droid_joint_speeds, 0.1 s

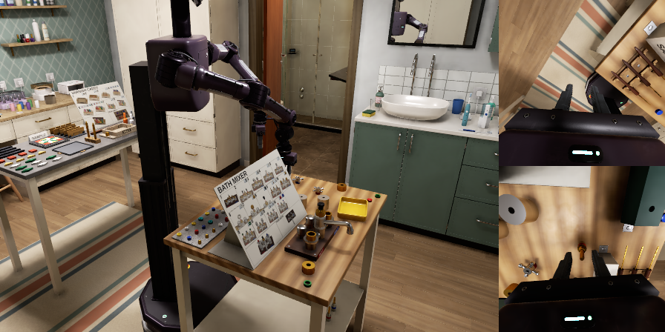R joints 72 -10 -116 54 -61 -1 86, 459 70 80, 0 0 -100, -95 31 0, 38. L joints 78 80 -120 107 -50 -14 -58, 324 398 111, 0 0 -100, 16 -99 0, 35. Torso joints 922. Base. Camera 494 -1507 814, -11 91 -40, 99 12 -1

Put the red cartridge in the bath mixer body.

[-0.28, -0.18, -0.15, -0.49, 0.18, 0.05, -0.21, 0.66, 0.00, 0.00, 0.00, 0.00, 0.00, 0.00, 0.00, 0.68, 0.000, 0.000, 0.000, 0.00]
